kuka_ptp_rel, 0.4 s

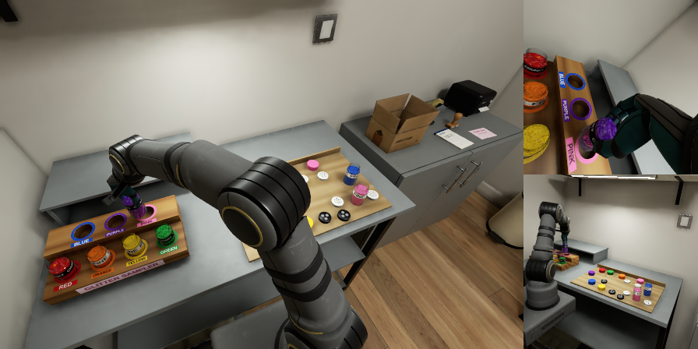R joints -24 22 9 88 -1 33 -5, 508 296 996, -1 -1 -100, 80 59 -1, 35, tips 12 14 104, 18 62 105, 4 62 105. Torso joints 510. Base. Camera 15 129 1485, 65 -27 -71, -38 -93 0

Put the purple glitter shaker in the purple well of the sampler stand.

PTP_REL {A1 -2.31, A2 6.91, A3 1.24, A4 -8.14, A5 -1.01, A6 1.46, A7 -1.04}
GRIP(20.7)
